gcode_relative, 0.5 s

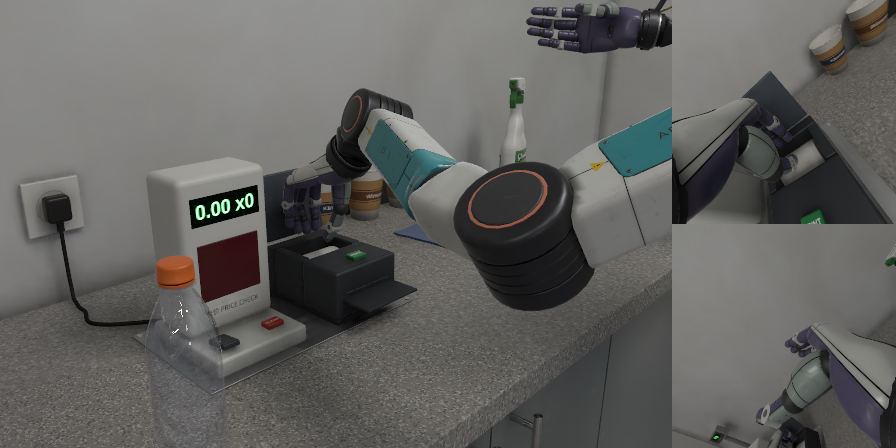R 535 -159 1323, 39 91 14, 92 -38 -7, 93, tips 15 -10 122, 21 103 119, 4 105 123, -13 105 119, -28 101 98. L 671 259 1018, 15 0 -99, -99 0 -15, 21, tips 15 -29 122, 21 -65 123, 4 -65 123, -12 -66 119, -28 -68 108. Camera -5 857 1317, 69 -65 -31, -69 -73 -2

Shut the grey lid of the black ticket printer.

T1 G91 G1 X0.0 Y-0.1 Z0.0
T2 G91 G1 X39.8 Y4.3 Z100.4 A0.0 B-16.0 C0.0 S19.9
T2 M100 (thumb) 0.3 -1.5 -0.1
